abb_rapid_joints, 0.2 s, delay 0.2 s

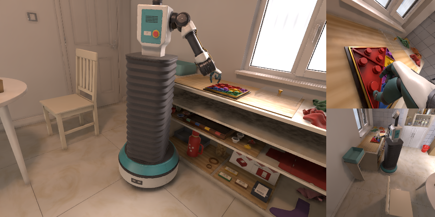R joints -20 37 119 -4 -98 95, 284 -465 879, 0 -2 -100, 14 -99 2, 25, tips 15 19 124, 15 75 125, 6 44 73, -10 41 64, -22 40 58. Torso joints 408. Base. Camera -1225 -424 1215, 89 24 -40, 29 -96 7
MoveAbsJ [-20.3,37.4,119.1,-3.6,-97.9,95.2], vmax, fine, tool0;
g_MoveTo 24.9;
Set_thumb [14.6,19.2,124.1];
Set_index [14.9,74.6,125.4];
Set_middle [5.9,43.6,73.4];
Set_ring [-9.8,41.1,64.5];
Set_little [-21.6,40.0,58.1];
Set_torso [407.9];
Set_base [0.0,0.0,0.0];

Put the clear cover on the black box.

MoveAbsJ [-20.3,37.9,119.3,-3.1,-98.2,95.5], vmax, fine, tool0;
g_MoveTo 25.9;
Set_thumb [14.6,18.2,124.1];
Set_index [14.9,75.6,125.4];
Set_middle [5.9,43.6,74.1];
Set_ring [-9.8,40.2,65.7];
Set_little [-21.4,39.0,59.2];
Set_base [-0.2,0.0,0.0];
